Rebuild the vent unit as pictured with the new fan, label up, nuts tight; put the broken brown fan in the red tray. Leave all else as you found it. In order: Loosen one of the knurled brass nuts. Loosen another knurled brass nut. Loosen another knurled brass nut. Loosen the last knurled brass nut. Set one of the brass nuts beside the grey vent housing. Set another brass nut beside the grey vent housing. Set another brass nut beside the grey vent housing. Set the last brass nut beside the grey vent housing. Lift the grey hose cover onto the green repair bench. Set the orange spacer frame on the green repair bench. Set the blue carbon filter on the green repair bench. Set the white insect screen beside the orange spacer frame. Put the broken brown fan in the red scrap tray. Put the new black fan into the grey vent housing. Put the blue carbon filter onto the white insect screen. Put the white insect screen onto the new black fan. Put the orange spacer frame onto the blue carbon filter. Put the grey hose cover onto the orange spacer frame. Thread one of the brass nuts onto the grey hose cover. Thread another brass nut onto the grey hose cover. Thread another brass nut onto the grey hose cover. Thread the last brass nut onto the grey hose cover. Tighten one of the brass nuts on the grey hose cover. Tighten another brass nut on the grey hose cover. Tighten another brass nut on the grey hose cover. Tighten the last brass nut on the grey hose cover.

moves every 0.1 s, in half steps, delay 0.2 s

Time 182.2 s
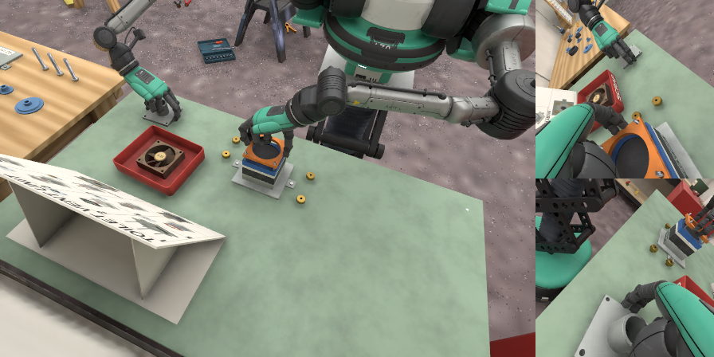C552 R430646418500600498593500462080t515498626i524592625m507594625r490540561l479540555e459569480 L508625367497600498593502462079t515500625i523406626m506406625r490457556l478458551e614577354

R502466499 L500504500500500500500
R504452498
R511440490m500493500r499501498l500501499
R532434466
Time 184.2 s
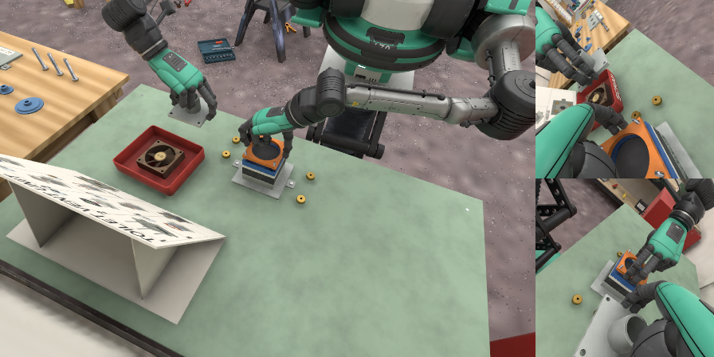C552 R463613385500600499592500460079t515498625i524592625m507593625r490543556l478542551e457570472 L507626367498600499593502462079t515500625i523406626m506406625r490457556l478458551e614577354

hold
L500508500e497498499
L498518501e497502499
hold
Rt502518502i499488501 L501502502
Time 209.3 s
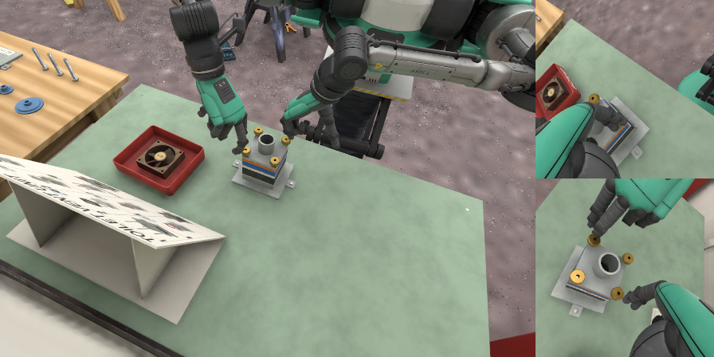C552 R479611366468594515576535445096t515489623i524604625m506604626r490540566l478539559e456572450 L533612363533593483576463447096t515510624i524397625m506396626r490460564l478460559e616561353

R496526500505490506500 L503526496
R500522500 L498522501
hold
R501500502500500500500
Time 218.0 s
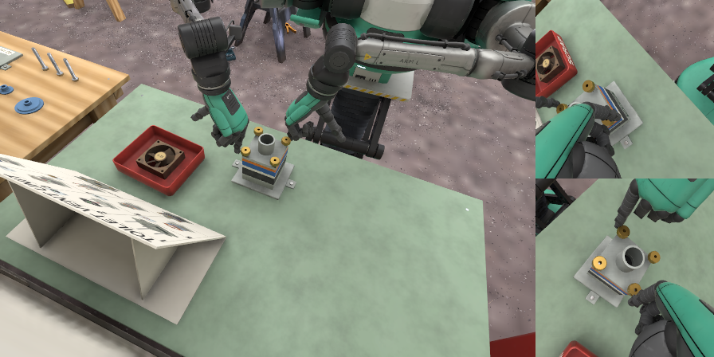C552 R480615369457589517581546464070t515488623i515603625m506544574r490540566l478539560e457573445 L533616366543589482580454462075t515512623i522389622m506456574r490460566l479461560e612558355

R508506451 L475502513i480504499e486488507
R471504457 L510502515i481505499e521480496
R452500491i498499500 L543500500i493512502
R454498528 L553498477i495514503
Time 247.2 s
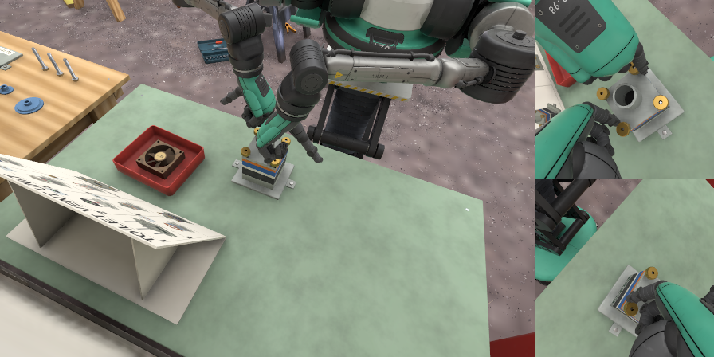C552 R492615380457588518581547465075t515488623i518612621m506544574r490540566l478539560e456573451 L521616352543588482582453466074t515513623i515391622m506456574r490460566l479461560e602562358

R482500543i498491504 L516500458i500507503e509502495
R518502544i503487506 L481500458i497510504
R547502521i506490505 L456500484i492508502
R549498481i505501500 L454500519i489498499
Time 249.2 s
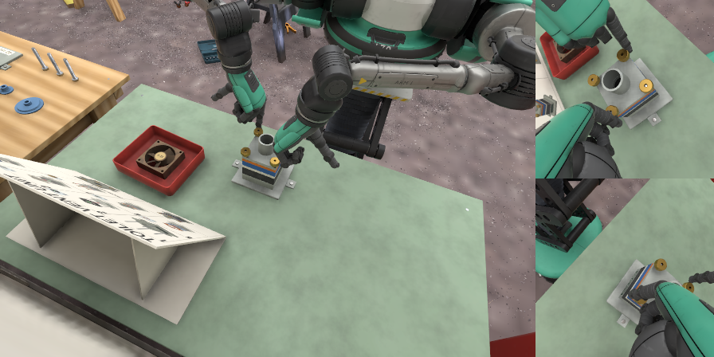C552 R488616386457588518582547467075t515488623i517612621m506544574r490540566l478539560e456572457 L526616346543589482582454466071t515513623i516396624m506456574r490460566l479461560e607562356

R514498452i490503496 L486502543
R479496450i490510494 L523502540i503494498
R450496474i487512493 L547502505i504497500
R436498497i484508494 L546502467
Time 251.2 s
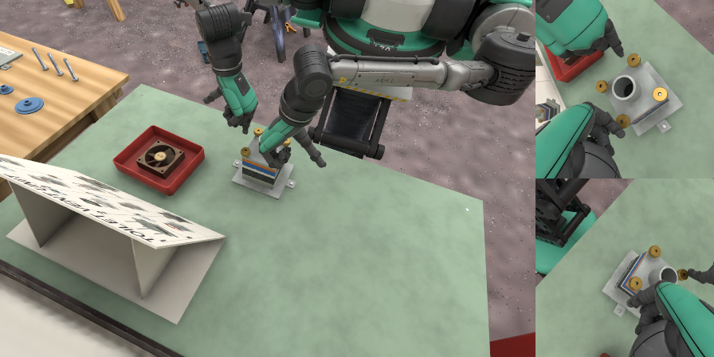C552 R483616382457588518581547464069t515488623i515601625m506544574r490540566l478539560e456572457 L523616349544588482582453467062t515512623i512414626m506456574r490460566l479461560e603562358

L509500466i503485496
L474502464i503494498
L453502493i502497499
L452500525i501495499
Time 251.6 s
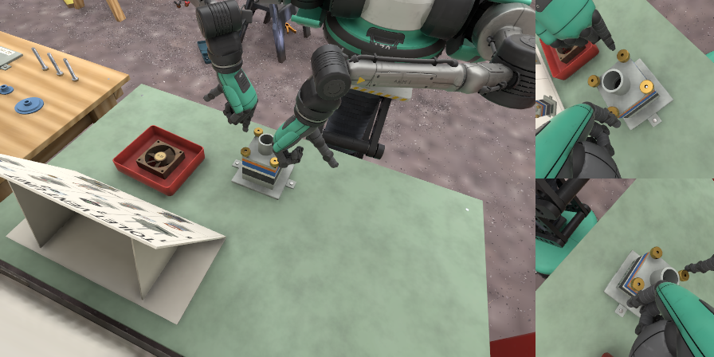C552 R483615383457588518581547464069t515488623i515601625m506544574r490540566l478539560e456572458 L526616347543588482582453466071t515512623i514397624m506456574r490460566l479461560e607562356

L484498547i502496499
L522498543i503500500e531490486
L547498507i502505502e547490478
L552500473i501507503e548498480
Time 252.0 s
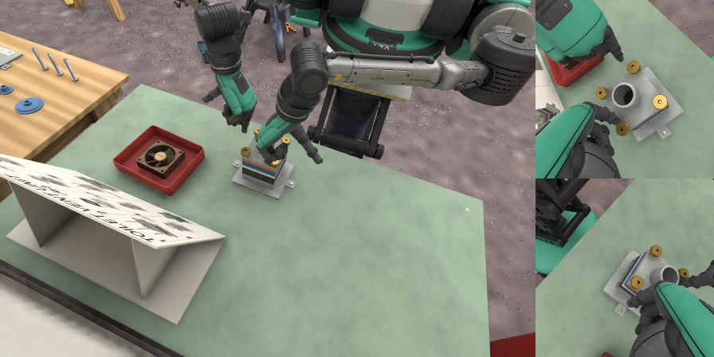C552 R483616383457588518581547464069t515488623i515601625m506544574r490540566l478539560e456572458 L521616352543588482582453466073t515513623i516392622m506456574r490460566l479461560e602562358

L534502458i499510503e528502488
L511500461i498505501
L500500478i499497499
Li499494499
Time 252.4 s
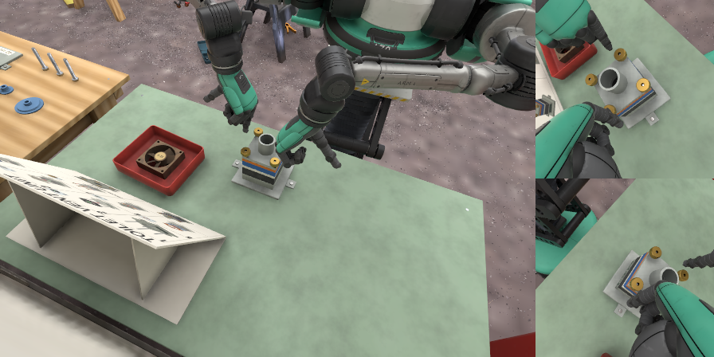C552 R483616383457588518581547464069t515488623i515601625m506544574r490540566l478539560e456572458 L529617346543589482582454466069t515513623i516401625m506456574r490460566l479461560e609562356

hold
hold
hold
hold
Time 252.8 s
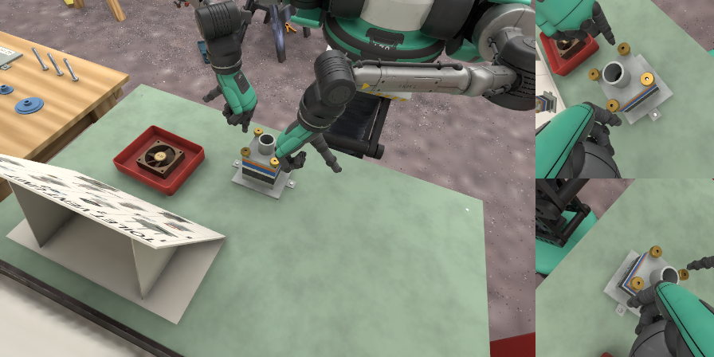C552 R483615383457588518581547464069t515488623i515601625m506544574r490540566l478539560e456572458 L528616345543588482582453466072t515512623i515395624m506456574r490460566l479461560e608562356

hold
hold
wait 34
L483498498
L465498498
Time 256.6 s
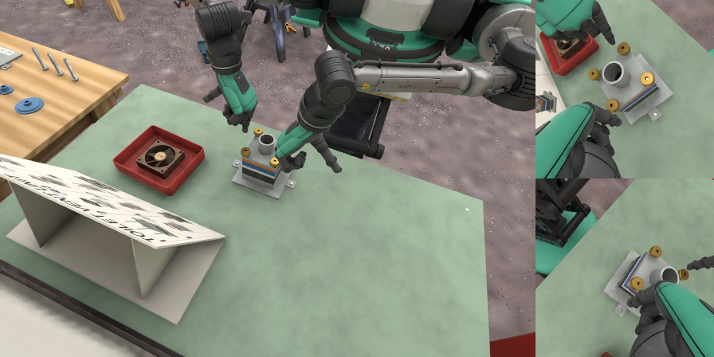C552 R483616383457588518581547464069t515488623i515601625m506544574r490540566l478539560e456572458 L528616345543588482582453466072t515512623i515395624m506456574r490460566l479461560e608562356

L454498515
L457500534
L487500545i501497499
L522498543i503494498
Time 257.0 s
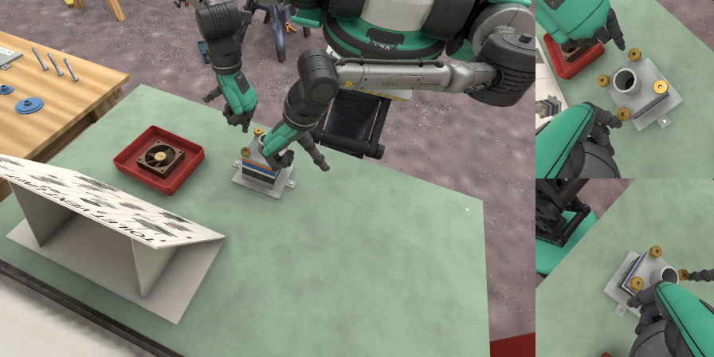C552 R483616383457588518581547464069t515488623i515601625m506544574r490540566l478539560e456572457 L520616347543588482582453466070t515512623i513399625m506456574r490460566l479461560e599563360

L548498514e547490478
L552498478i504504502
L520500456i501508503
L482502456i499510504
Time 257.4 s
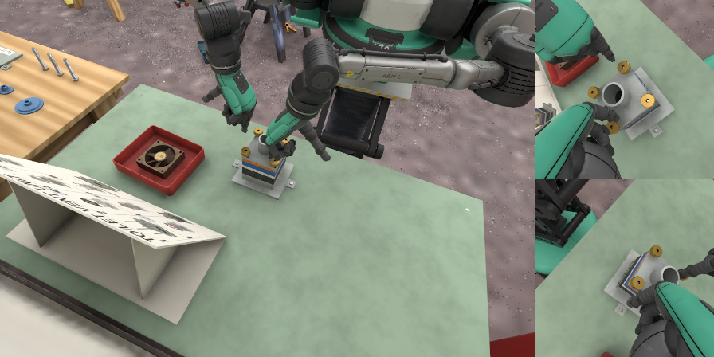C552 R483615383457588518581547464069t515488623i515601625m506544574r490540566l478539560e456572458 L526616351543589482582454465076t515512623i519387621m506456574r490460566l479461560e607562356

L455502483i494507502
L449502519i495500500
L482500543i496492497
L519498549i497484495
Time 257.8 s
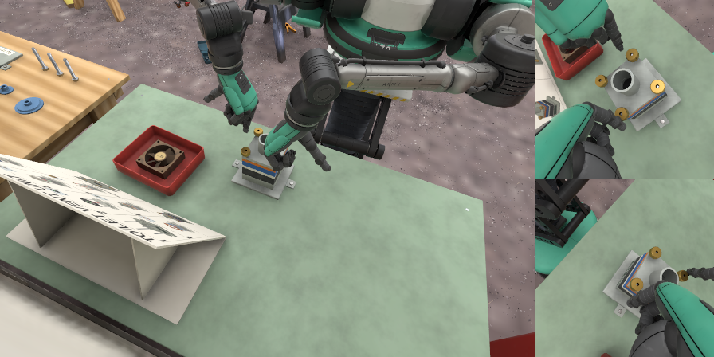C552 R483616382457588518581547464069t515488623i515601625m506544574r490540566l478539560e456572457 L521617346544588482581453466064t515513623i516410627m506456574r490460566l479461560e600563360

L541498526i502480494e544490480
L541498501i503478495
L512500471i504482496
L475502465i504493498
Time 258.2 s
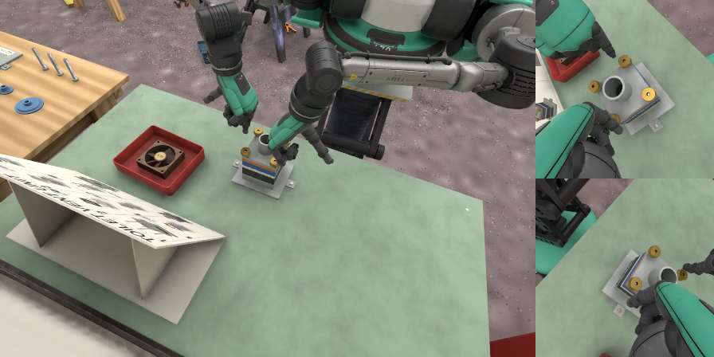C552 R483615383457588518581547464069t515488623i515601625m506544574r490540566l478539560e456572458 L527616349543588481582453467071t515512623i513398623m506456574r490460566l479461560e607561356

L452502491i501497499
L451500523i499496499
L483500545i500494499
L520498548i502497499
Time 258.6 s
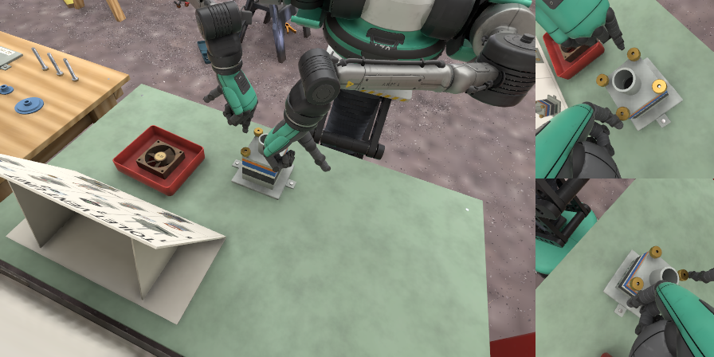C552 R483616383457588518581547464069t515488623i515601625m506544574r490540566l478539560e456572458 L521616346543588482582453466069t515513623i515400625m506456574r490460566l479461560e602563359

L548498514i503504501
L551498476i502507502e546496481
L519500454i500510503e512496496
L480500456i498509503
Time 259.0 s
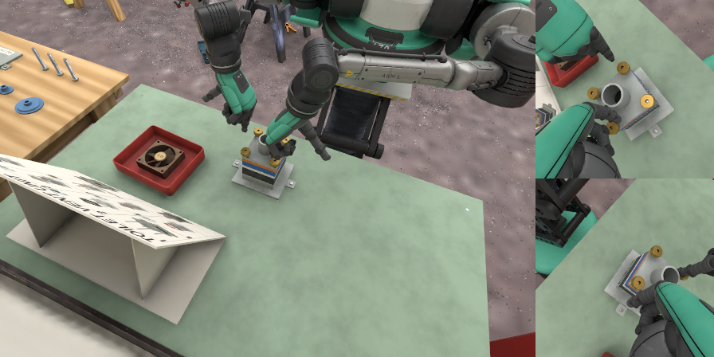C552 R483615383457588518581547464069t515488623i515601625m506544574r490540566l478539560e456572458 L525616352543589482582454466074t515513623i518392622m506456574r490460566l479461560e605563357

L455502492i498499500
L454500528i498495499
L487498545i499492498
L523498544i502488497
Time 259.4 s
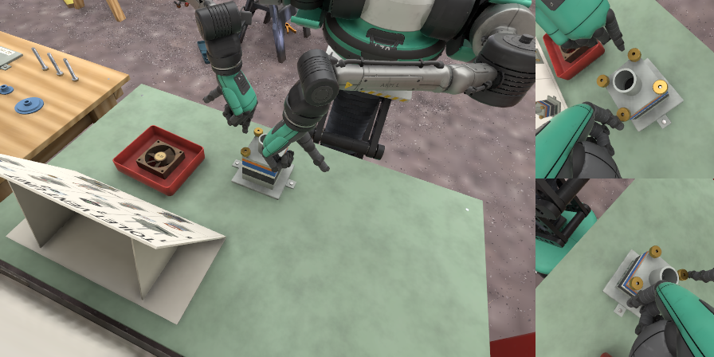C552 R483616383457588518581547464069t515488623i515601625m506544574r490540566l478539560e456572457 L520617347543588482582453466067t515512623i514405626m506456574r490460566l479461560e599563360

L544498524i506487497
L548500507i507492498e540500482
L522500491i509500501e507502496
L488502486i510506504e471506513
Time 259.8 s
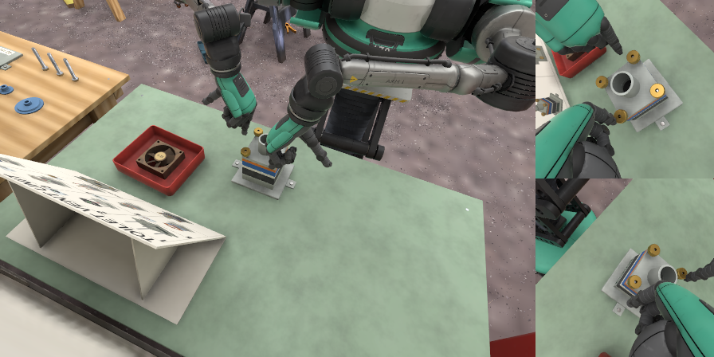C552 R483616382457588518581547464069t515488623i515601625m506544574r490540566l478539560e456572457 L525616347542589482584454470077t515512623i509385619m506456574r490460566l479461560e607562356

L463500503i510508504e448504522
L457502526i507506503
L484502544i505500500
L519500549i505491498
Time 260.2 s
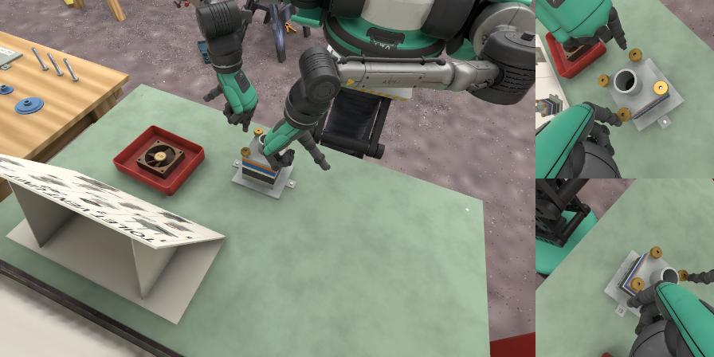C552 R483615383457588518581547464069t515488623i515601625m506544574r490540566l478539560e456572458 L521616346543588482582453468070t515513623i516400625m506456574r490460566l479461560e602562359

L543498527
L551500507i511493499
L537500494i513502502
L522500486i514512506
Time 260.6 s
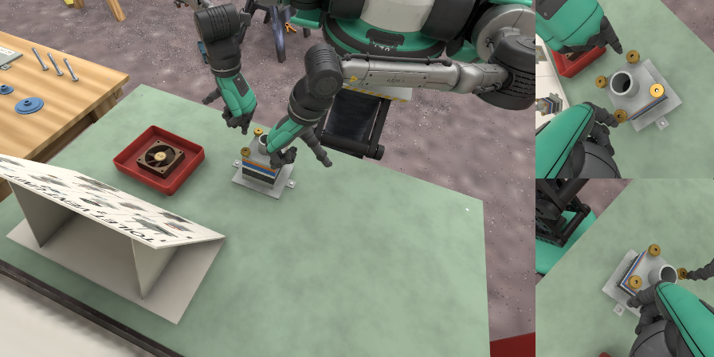C552 R483616382457588518581547464069t515488623i515601625m506544574r490540566l478539560e456572457 L525616347542589482584454470074t515512623i510390621m506456574r490460566l479461560e605562357

L515500490i514519508
L512500498i512522509
Li498503501
Li494494499
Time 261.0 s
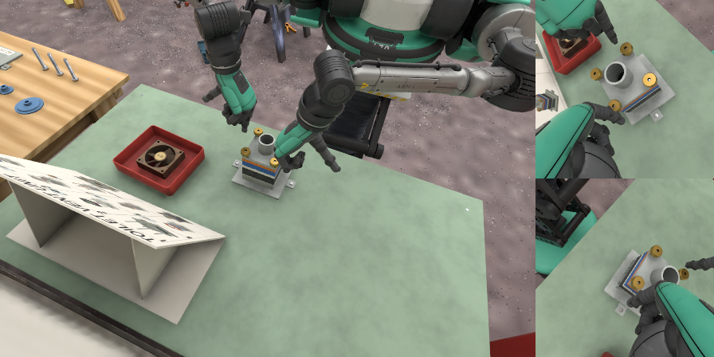C552 R483616383457588518581547464069t515488623i515601625m506544574r490540566l478539560e456572458 L528617345543589482582454467070t515513623i523399625m506456574r490460566l479461560e608563356

Li493492498
Li495495498
hold
L500498500
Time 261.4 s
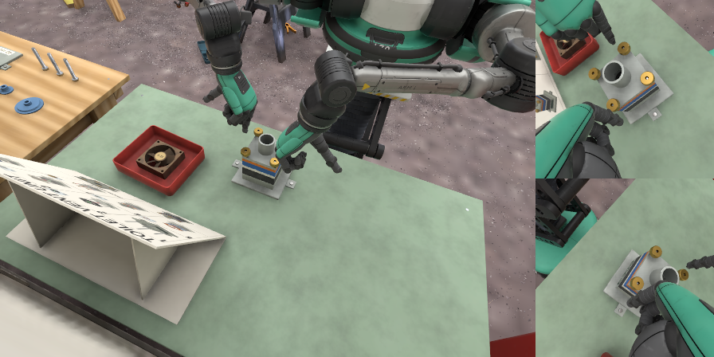C552 R483616383457588518581547464069t515488623i515601625m506544574r490540566l478539560e456572458 L528616345543588482582453466072t515512623i517395624m506456574r490460566l479461560e608563356

hold
hold
hold
hold
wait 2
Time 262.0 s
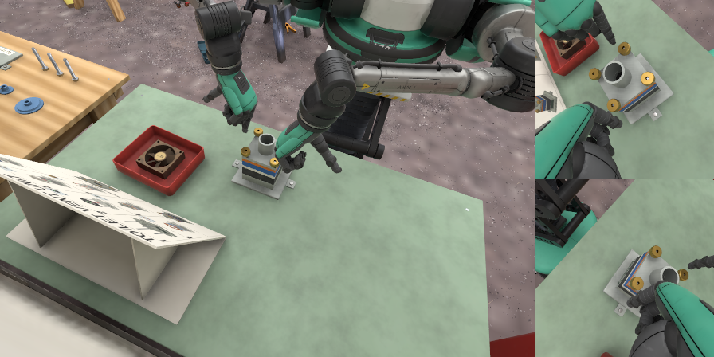C552 R483616383457588518581547464069t515488623i515601625m506544574r490540566l478539560e456572458 L528616345543588482582453466071t515512623i515397625m506456574r490460566l479461560e608563356

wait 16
R500486500t500509501i500496500 L499486503t500495502i500505501e496486502
R502472499499498498500t500515501i500490500 L499474503500498500500t500490502i500511501
R508474498499490494500t500515501i500491500 L493476504501492506500t500488501i500510500
R519486497500478487500t500512500i500494499 L486486507501484515500t500488500i500506499
R528500492500466478500t500513500i500493499 L477498512503474523500t500493499i500507499
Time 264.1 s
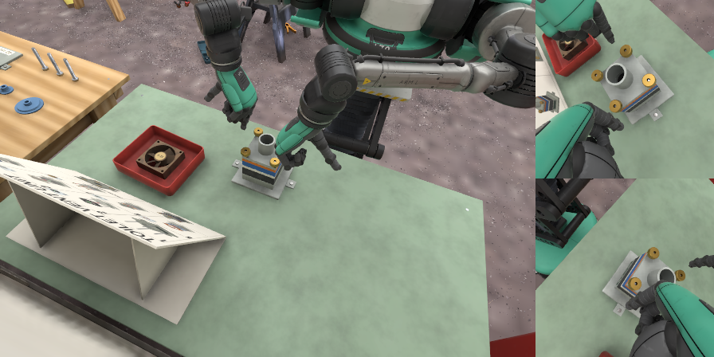C552 R483613383457589517581546464058t515497624i515595627m506544574r490540566l478539560e456572457 L528614345543588482582453466063t515508624i515404627m506456574r490460566l479461560e608561356

R533508490501456470500t500513500i500490500e501500484 L471506517503466528500t500494499i500510500
R537512490500452469500t500505500i500489500 L467510519503462532500t500490500i500511500
R539510489499450467500t500502500i500495500 L466512522504460534500t500489500i500505500
R539512489500450466500t500502500i500495500 L468514521503460532500t500490500i500505500
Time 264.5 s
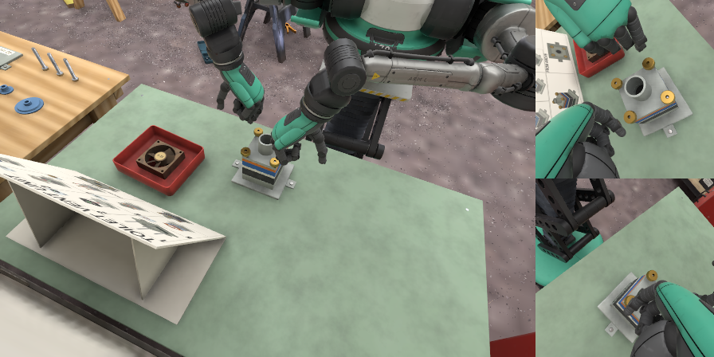C552 R490612381471595507595530490033t515515624i515582626m506544574r490540566l478539560e456572454 L522613348529595492594470485042t515494625i515418626m506456574r490460566l479461560e614562354

R537512488500454469500 L467512519503462532500t500500499i500504500e526504493
R528510490500462473500t500499500i500498500 L472510516503470528500t500496499i500511498m500500498r500499499l500499498
R521506493499470480500t501505499i501493499m500500499r500500499l500500499 L480506513502478521500t500498500i500501500m501500500r500500501l500500499
R512504496499484489500t500502500i500499500m501500500r500501500l501500500 L489502510502486512500t500496500i500503500r500500501
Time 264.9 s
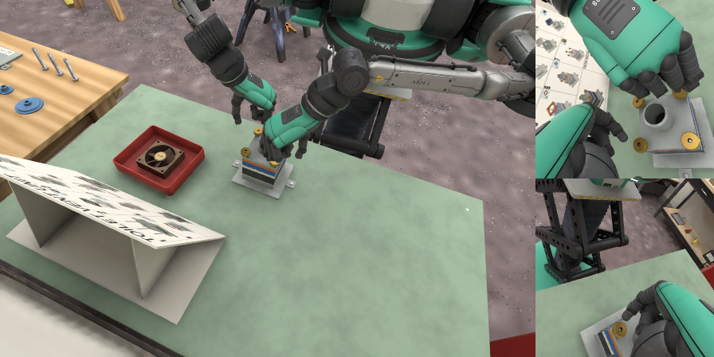C552 R499615378493600499597507525028t515517624i515576626m506544574r490540566l478539560e457576446 L514616353507600499599493513030t515485624i515424626m506456574r490460566l479461560e619564352

R504502500t500505499i500495499r500500499 L497500504t500490499i500507499m500500498r500500498l500500499
Rt500499500i499502500m500500501r500500501 Lt500499500i500498500m499500501r500499500l500500501
Lr500500501
Lm500500502
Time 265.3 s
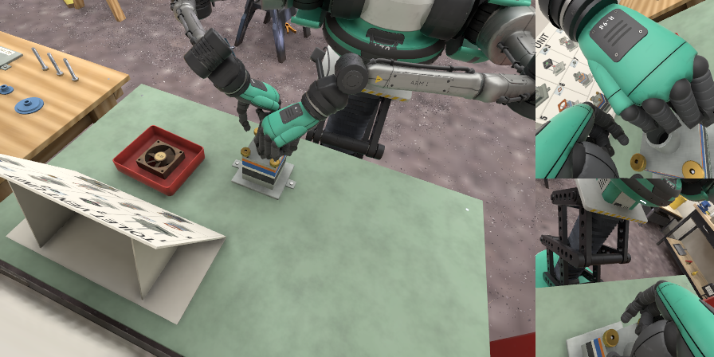C552 R501616377500600498594500535024t515520624i515573625m507543574r490540566l479539559e457577444 L511617354499600501598500521022t515480624i515430625m507456573r490460565l479461559e620564352

hold
L502500499
hold
L502500499
hold
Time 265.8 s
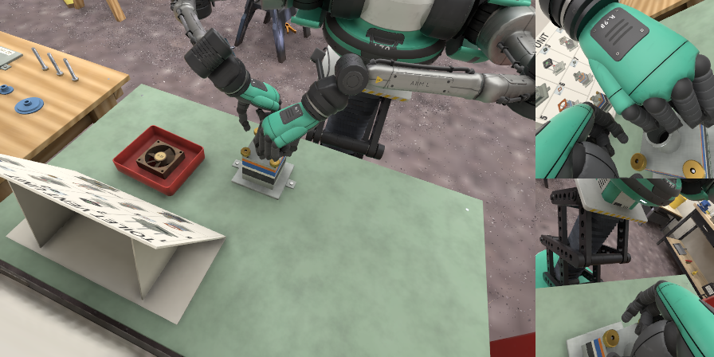C552 R502616377500600498594501535026t515519624i515575625m506543574r490540566l479539560e457577444 L511617354499600501598500521026t515481624i516425625m506456575r490460566l478461560e620564352

hold
L501500502
R500506500500478500500t500504500i500495500 L503508501499484498500t500495500i500504500
R500520500501440502500 L503520501499456498500
R502526499501436502500t500504500i500495500e514508448 L502524499498454501500t500495500i500505500
R502522499500466500500t500503500i500495500 L502522499499476503500t500496500i500505500
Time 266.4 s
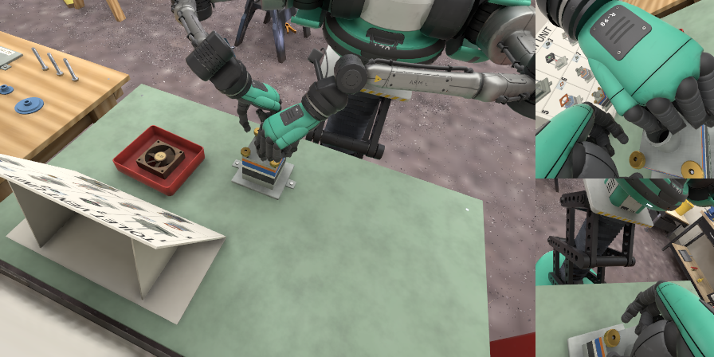C552 R501618377500600498585501553021t515521624i515571625m506543574r490540566l479539560e458578439 L512619354501600500593499536021t515478624i516428625m506456575r490460566l478461560e619564352

R500514500t500503500i500495500 L501514502500494500500
Rt500503500i500495500 L499506503499498498500t499497500i499505500
Rt500503500i500495500 Lt499497500i499505500
Rt500503500i500495500 L500500500500500500500t500496500i500505500
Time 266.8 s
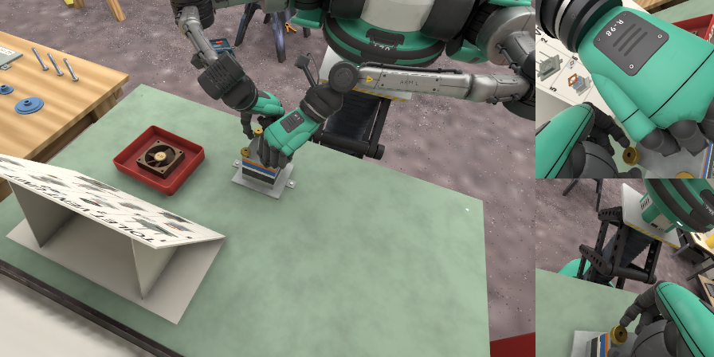C552 R502622377500600498576501565015t515525624i515566625m506543574r490540566l479539560e459579436 L512622354500600500589500546014t515474624i515433625m506456575r490460566l478461560e618564352

Rt500503500i500499500 Lt500496500i500501500
Rt500504500 Lt500496500
Lt500496500
Rt500504500 Lt500501500i500503499
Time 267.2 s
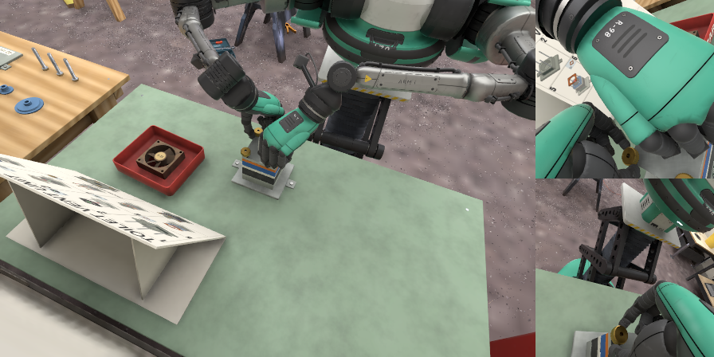C552 R502622377500600498576501565011t516528624i515564626m506543574r490540566l479539560e459579436 L512622354500600500589500546009t515470624i515434626m506456575r490460566l478461560e618564352

Lt501493498i502511497m500500499r500500499l501500499
Rt499500500i500497499 Lt502484495i503519494m500500497r500500497l501500497
R500500500500512500500t500507498i501489497m500500498r500500498l500500499 L501498502500512500500t502478492i504524491e506496499
R503500501500534500500t501516495i503481494m500500497r500500497l500500497 L501498502500536500500m500500497r500500497l501500497
R503498501500556500500t502521492i504476491m500500497r500500497 L501498502500558500500m500500497r500500497l501500497
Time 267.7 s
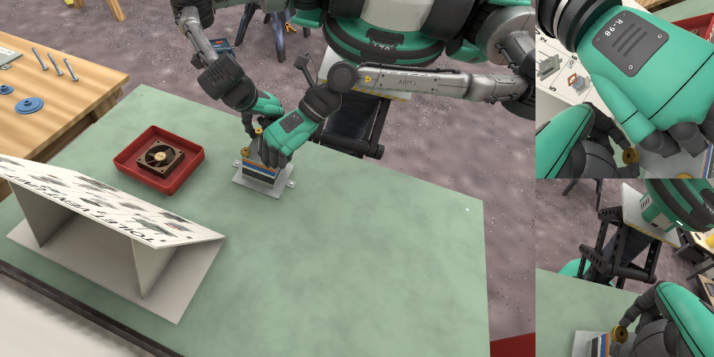C552 R502622377500600498577501564008t515531624i515564626m506544574r490540566l479539560e459579436 L512623354500600500589500545007t515468624i515437625m506456573r490460564l479461558e618564352

R500498500500574500500m500500497r500500497l501500497 L502498504500574500500m500500497r500500497
R500500500499580498500t503521492m500500497r500500497 L501498502500580500500m500500497r500500497l500500498
R500498500499578498500m500500497r500500497l501501498 L501498502500580500500t500481493m500500497r500500497l500500498
R500498500499564498500m500500497r500500497l500500498 L501498502501566502500
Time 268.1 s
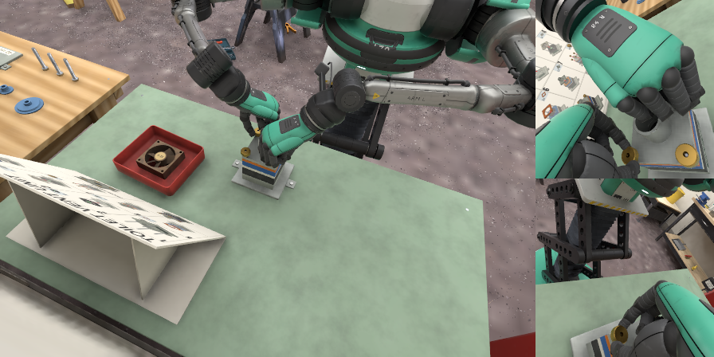C552 R502622377500600499599501517006t515532624i515562625m506544570r490540562l479539556e456578449 L512623354501600499600499494006t517467624i515437625m506456569r490460560l479461554e620570352

R503498501499534498500 L501498502503536501500t498481493m500500497r500499498l500499498
R503498501m500500497r500501497l500500498
Lm500500497r499499498
R502498499498500501500t504522492i504479492m500500497l500501498
